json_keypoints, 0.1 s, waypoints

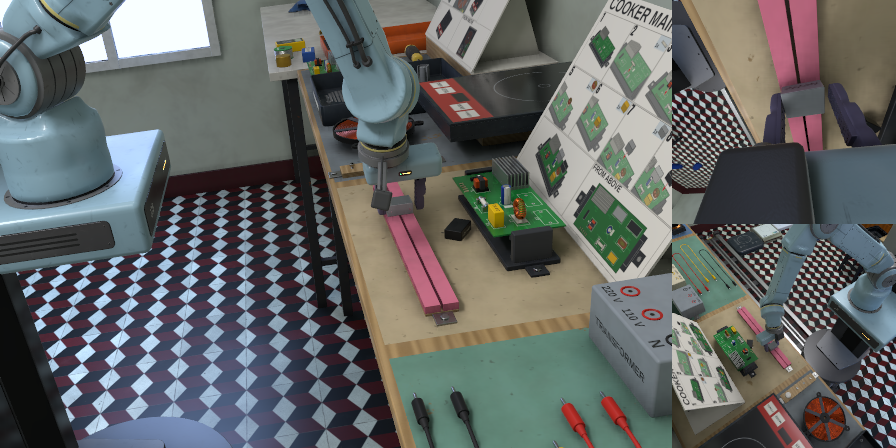R 520 -78 28, 0 25 -97, 100 -1 0, 44. Camera 383 -993 469, 6 89 -45, 99 -12 -10
{"arm": {"points": [519.6, -108.3, 144.3, 488.1, -77.7, 28.1, 552.0, -78.1, 28.3]}}

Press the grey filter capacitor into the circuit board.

{"arm": {"points": [514.7, -89.0, 151.9, 481.5, -76.1, 32.5, 548.4, -76.5, 32.6]}}
